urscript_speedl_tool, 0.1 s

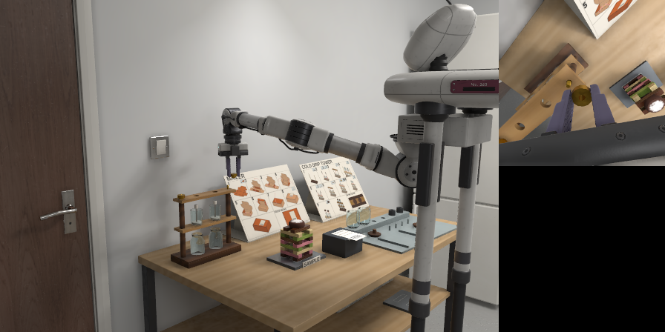R -65 332 1769, 1 100 0, 97 -1 25, 25. Base. Camera 1419, 0 17 99, 100 1 0

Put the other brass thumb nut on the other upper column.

speedl(in_tool([0.000, 0.000, 0.000, 0.00, 0.00, 0.00]), a=5)
rq_move(253)
set_base([0.000, 0.000, 0.00])
